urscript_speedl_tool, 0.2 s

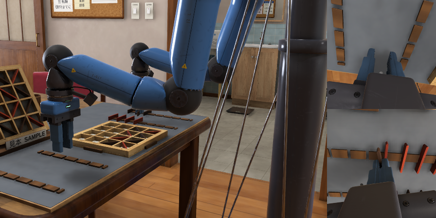R -88 336 1404, 0 100 1, -97 0 23, 4. L -260 318 920, 0 100 0, 47 0 88, 26. Base. Camera 1120, 0 23 97, 100 -1 0

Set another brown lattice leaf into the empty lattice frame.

speedl(in_tool([0.222, 0.045, 0.001, -0.01, 0.01, -0.36]), a=5) # right
rq_move(255) # right
speedl(in_tool([0.000, 0.000, 0.000, 0.00, 0.00, 0.00]), a=5) # left
rq_move(184) # left
set_base([0.000, 0.000, 0.00])
